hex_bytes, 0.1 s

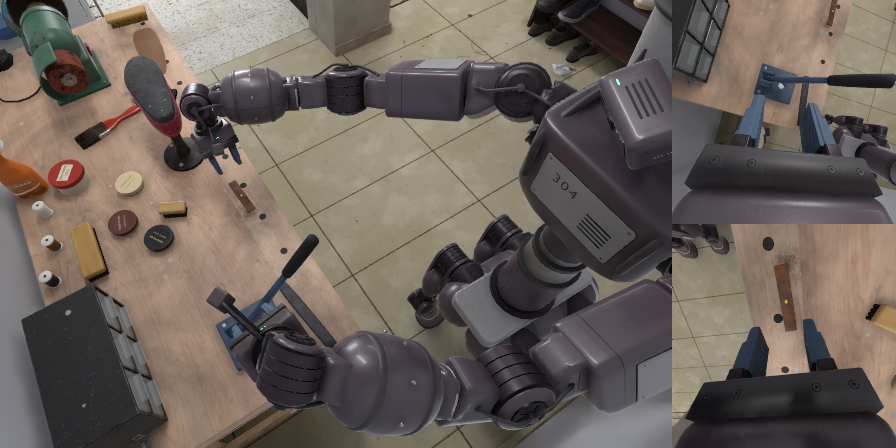R -305 887 678, 21 93 -30, -82 0 -57, 44. L -142 664 189, -43 75 51, 77 0 64, 44. Camera 1876, -2 87 49, 100 3 0

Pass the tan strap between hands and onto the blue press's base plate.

7FF7FF80080080080088C801801801800800800873
